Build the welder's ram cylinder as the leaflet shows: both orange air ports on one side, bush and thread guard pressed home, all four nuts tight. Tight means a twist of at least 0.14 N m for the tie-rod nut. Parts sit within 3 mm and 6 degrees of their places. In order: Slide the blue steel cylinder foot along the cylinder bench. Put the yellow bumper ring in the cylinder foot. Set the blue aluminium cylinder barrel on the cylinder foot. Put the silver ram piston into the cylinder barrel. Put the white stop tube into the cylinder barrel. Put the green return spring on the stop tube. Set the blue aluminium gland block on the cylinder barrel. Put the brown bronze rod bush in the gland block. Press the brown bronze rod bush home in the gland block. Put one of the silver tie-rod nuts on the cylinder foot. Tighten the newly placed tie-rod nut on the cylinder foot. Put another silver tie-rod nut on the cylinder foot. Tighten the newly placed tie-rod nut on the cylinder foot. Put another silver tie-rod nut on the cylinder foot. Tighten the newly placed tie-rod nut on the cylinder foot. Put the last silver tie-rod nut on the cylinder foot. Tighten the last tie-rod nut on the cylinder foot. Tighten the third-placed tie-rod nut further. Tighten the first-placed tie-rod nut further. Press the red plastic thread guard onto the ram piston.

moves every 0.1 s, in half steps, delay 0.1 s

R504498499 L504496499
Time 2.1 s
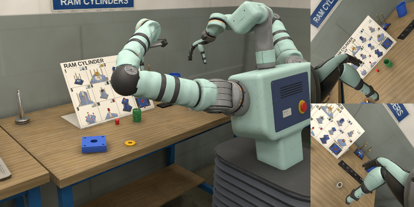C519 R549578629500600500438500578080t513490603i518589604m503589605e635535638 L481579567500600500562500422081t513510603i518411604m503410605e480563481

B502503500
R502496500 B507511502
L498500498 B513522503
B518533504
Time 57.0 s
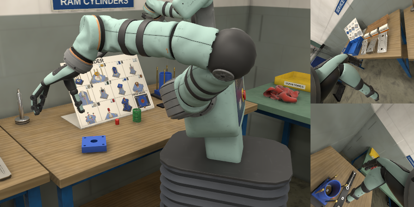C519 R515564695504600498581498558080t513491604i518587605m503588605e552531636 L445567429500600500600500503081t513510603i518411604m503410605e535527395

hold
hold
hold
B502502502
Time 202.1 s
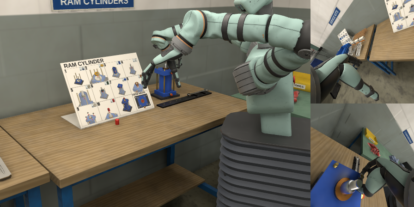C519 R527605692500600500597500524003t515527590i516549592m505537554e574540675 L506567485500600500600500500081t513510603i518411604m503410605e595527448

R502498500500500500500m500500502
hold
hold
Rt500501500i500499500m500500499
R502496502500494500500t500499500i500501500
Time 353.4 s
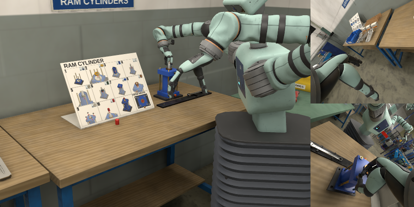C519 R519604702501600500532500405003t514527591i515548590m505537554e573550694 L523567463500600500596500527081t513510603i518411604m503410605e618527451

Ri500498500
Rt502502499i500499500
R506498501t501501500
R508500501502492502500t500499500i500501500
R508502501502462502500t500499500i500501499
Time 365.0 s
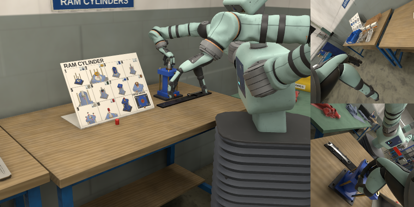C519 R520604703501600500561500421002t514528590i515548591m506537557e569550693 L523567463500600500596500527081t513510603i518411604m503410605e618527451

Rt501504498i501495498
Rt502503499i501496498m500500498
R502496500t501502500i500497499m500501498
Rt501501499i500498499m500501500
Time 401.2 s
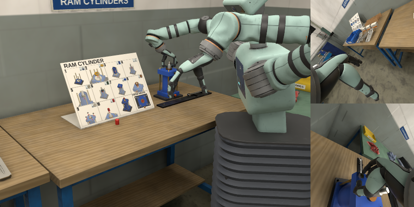C519 R520605702500600500596500529012t514522590i514556591m505536562e568543690 L523567463500600500596500527081t513510603i518411604m503410605e618527452

R502496498500488500500
hold
hold
R502498502500500500500m500500501
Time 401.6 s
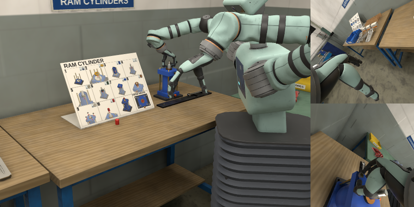C519 R520605702500600500594500534011t514522590i515556592m505536562e569542690 L523567463500600500596500527081t513510603i518411604m503410605e618527451

R503496504500494500500
R503496504500466500500
R502498502500436500500
R504496499500424502500
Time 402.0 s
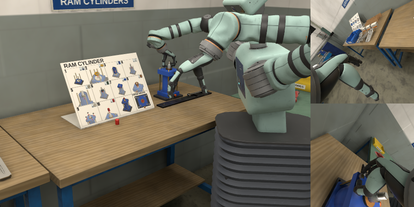C519 R520605703500600500582500557011t514523590i515556592m505536563e572541691 L523567463500600500596500527081t513510603i518411604m503410605e618527451

R502496500500426502500
R502496500500456500500
R502498500500486500500
hold
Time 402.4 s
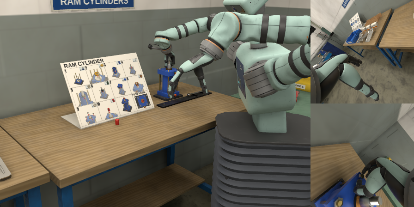C519 R520605703500600500557500582011t514523590i515556592m505536563e578541693 L523567463500600500596500527081t513510603i518411604m503410605e618527451

hold
Rt500502500i500497500
R504496499500502500500t500505500i500495500
Ri500499500
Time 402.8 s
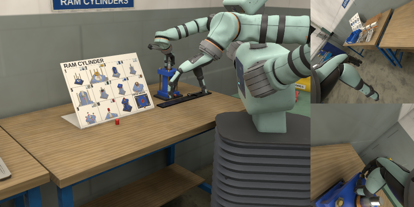C519 R520605703500600500558500582009t514524590i515555592m505536563e578541693 L523567463500600500596500527081t513510603i518411604m503410605e618527451

R502496498500506500500i500501500
R500496498500536500500
R500498498500568500500
R500498498500586500500t500498500i500499500
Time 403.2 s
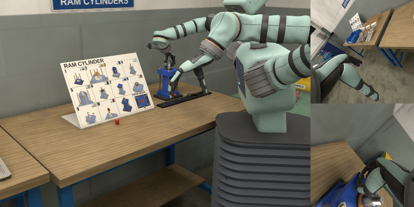C519 R520605703500600500578500563006t514527590i515556592m505536563e573541692 L523567463500600500596500527081t513510603i518411604m503410605e618527451

R502498500500596500500t501502498i501494497m500500499
R502498500500600500500t501509495i502487494m500500498
R502496498500600500500t502517491i503483490m500500497
R502496498500600500500t502517491i503485491m500500497
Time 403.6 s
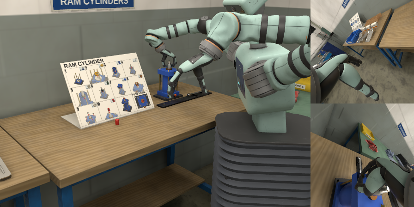C519 R520605703500600500600500492001t514529589i516550589m505536561e566545690 L523567463500600500596500527081t513510603i518411604m503410605e618527452

R502496500500600500500i503486492m500500497
R502496500500600500500t503514493i501487494m500500497
R502496498500598500500t504513493i501488494
R504496497500590500500t504512494i502490495m500500497
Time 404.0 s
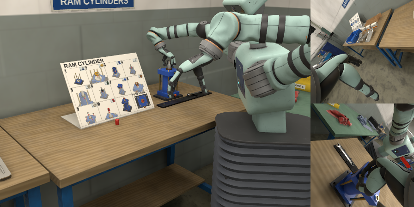C519 R520605703500600500566500425000t513530589i517549590m505536557e568551693 L523567463500600500596500527081t513510603i518411604m503410605e619527452

R504496499500578502500t503510495i500492496
R504496497500548502500t503508496i498494497m500500497
Rt503507497i499495498
Rt503506497i501497499m500501498
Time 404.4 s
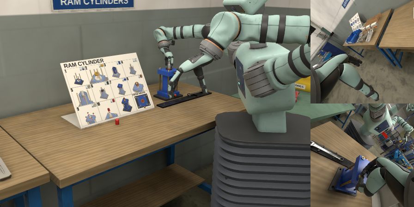C519 R520605703500600500533499406001t513529590i515549590m505536554e574553696 L523567463500600500596500527081t513510603i518411604m503410605e618527452

Rt503502499i500501500
R502498498t502502499
Rt500501500i500499500
R504498497502492500500t499500500i500499500m500499501
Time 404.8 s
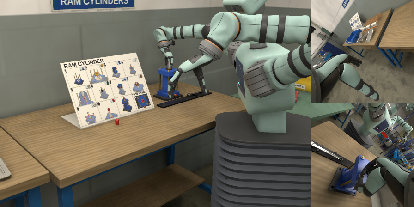C519 R519605703500600499533499406003t515528590i515550591m505537553e574553696 L523567463500600500596500527081t513510603i518411604m503410605e618527451

R504498497502462500500t499499500i500500499
R504498497500430502500t500498500i500501500
R502498498500412502500t500498500i500502500
R502496498502400500500t499496500i499504500
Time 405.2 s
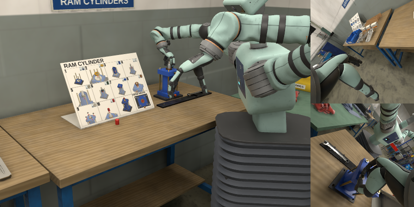C519 R520605703499600500571500430006t514525590i515551591m505536554e568551693 L523567463500600500596500527081t513510603i518411604m503410605e618527451

R502496498502396500500t499496500i499504500
R504496497500396500500t499498500
R504496499500396500500t501499500m500500504
R504496499502396500500t501500500m500500505
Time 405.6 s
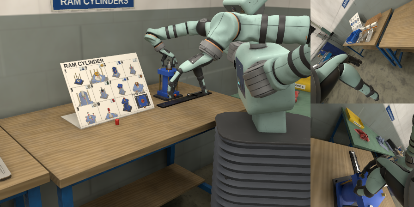C519 R520605703499600499600501501011t513522590i515555591m505536555e567545690 L523567463500600500596500527081t513510603i518411604m503410605e618527452

R504496499502396500500i500501501m500500505
R502496500500398500500m500501505
R502496500500406500500
R504498499500422500500
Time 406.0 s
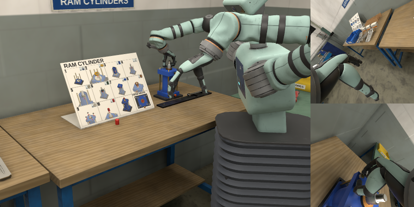C519 R520605703500600500571500571011t514522590i515556592m505537561e575542693 L523567463500600500596500527081t513510603i518411604m503410605e618527452

R502498500500454500500m500500501
hold
hold
hold
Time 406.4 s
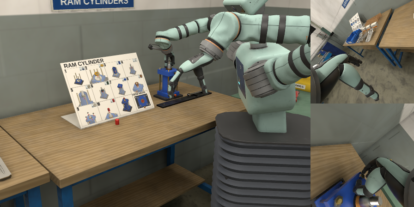C519 R520605703500600499555500584012t515522590i514556592m505537562e578542694 L523567463500600500596500527081t513510603i518411604m503410605e618527451

R502496500500510500500t499503500
R502496500500518500500t500505500
R502498500502520500500
R502498500502520500500
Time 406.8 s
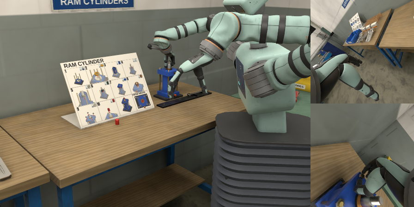C519 R520605703500600500563500577008t515526590i515556592m505537562e576542693 L523567463500600500596500527081t513510603i518411604m503410605e618527451

R502496500500514500500
R502496500500510502500t500501500
R504498499500534502500t500501500
R504498499500564500500t500501500
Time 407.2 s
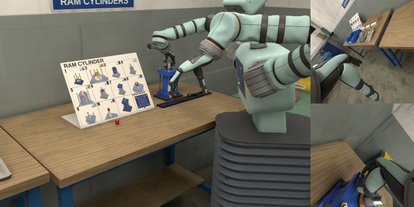C519 R520605703500600500576500565006t515527590i515556592m505537562e574542692 L523567463500600500596500527081t513510603i518411604m503410605e618527451

R500498500500582500500t500499499i500497499
R500498500500590500500t500506496i501491496m500500498
R502498500500594500500t502513492i503485492m500500497
R502496500500594500500t502517490i503484490
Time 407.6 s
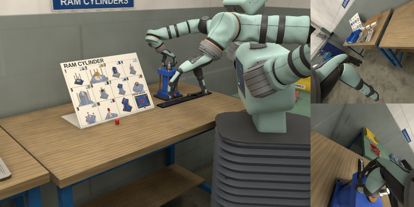C519 R520605703500600500600500503002t515529589i515551589m505537560e566545690 L523567463500600500596500527081t513510603i518411604m503410605e618527451

R502496498500594500500t502515492i503487493m500500497
R502496500500594500500t503516492i502486493
R502496500500594502500m500500497
R504496497500594502500t503514492i503487493
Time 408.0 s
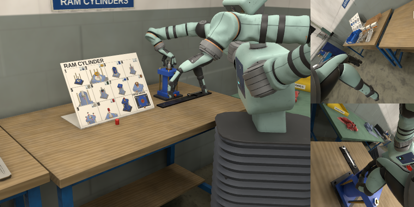C519 R520605703500600500577500436000t514531589i515550590m505537557e567551692 L523567463500600500596500527081t513510603i518411604m503410605e619527452

R504496497500588500500t502513493i502489494m500500497e539518519
R502496498500574500500t502511494i502491496
R502496498500544502500t502510495i501493497m500500498
Rt502509496i501494497m500501498
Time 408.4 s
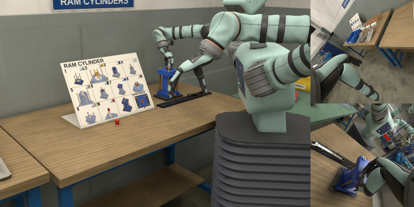C519 R520605703501600500533500406001t514530589i516549590m506537554e574553695 L523567463500600500596500527081t513510603i518411604m503410605e618527451

Rt502508496i500495497
Rt502504498i500498499
hold
Rt500501500i500499500
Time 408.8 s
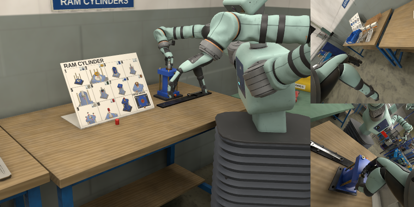C519 R520605703501600500533500405002t514529589i515550590m505538553e574553696 L523567463500600500596500527081t513510603i518411604m503410605e618527451

R504496497500492502500t499500500i500499500
R504498497500464502500t500499500i500501500
R501498496500432500500t500499500i500502500
R501498496500410500500t500498500i500503500
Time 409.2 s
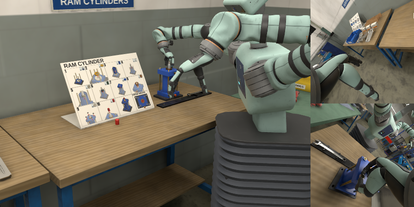C519 R520605703500600500557500418005t514527590i515552590m505538553e570553694 L523567463500600500596500527081t513510603i518411604m503410605e618527451

R502498498502400500500t499497500i499503500
R504496497502396500500i499503500
R504496497502396500500t500498500m500499501
R504496499500396500500i500501500
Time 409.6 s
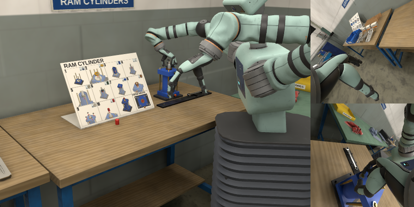C519 R520605703499600500598501481009t513524590i515555590m506538553e566547690 L523567463500600500596500527081t513510603i518411604m503410605e618527451

R504496501500396500500m500499503
R504496501502398500500m500500505
R502496500502400500500t501499501i500501501m500500505
R502496500500406500500m500500505
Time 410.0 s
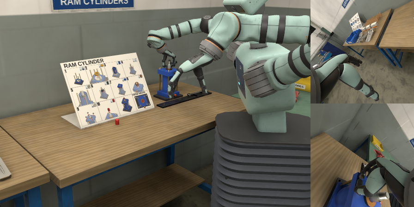C519 R520605703500600500582500557010t514524590i515555591m506537558e572542692 L523567463500600500596500527081t513510603i518411604m503410605e618527451

R502496500500420500500m500500504
R502498500500454500500
R502498500m500500502
hold
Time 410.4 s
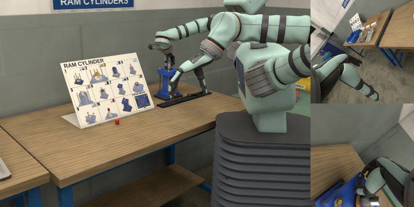C519 R520605703500600500555500583011t515523591i515556591m506536562e578542694 L523567463500600500596500527081t513510603i518411604m503410605e618527451

hold
R502496500500508500500t500503500
R504496499500518500500t500505500
R504498499500522500500
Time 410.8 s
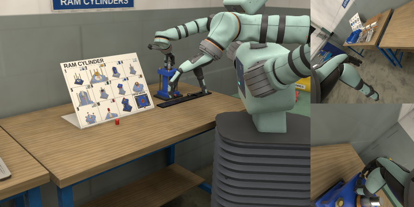C519 R520605703500600500561500579009t515525591i515556591m505536562e577542693 L523567463500600500596500527081t513510603i518411604m503410605e618527451

R502498500500520500500
R502498500500512500500
R502496500500510500500t500500499i500497499
R502496500500534500500t501507495i502489495m500500498
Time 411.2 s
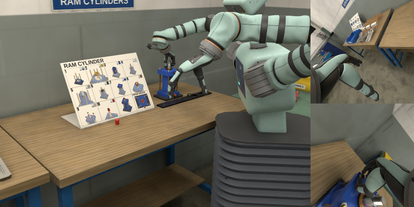C519 R520605703500600500569500572006t515527591i515556591m505536562e575542693 L523567463500600500596500527081t513510603i518411604m503410605e618527451

R502498500500564500500t502515491i503483491m500500497
R500498498500582500500t502516490i503485491
R500496500502590500500t503517491i502486492m500500497
R502496500500594502500m500500497
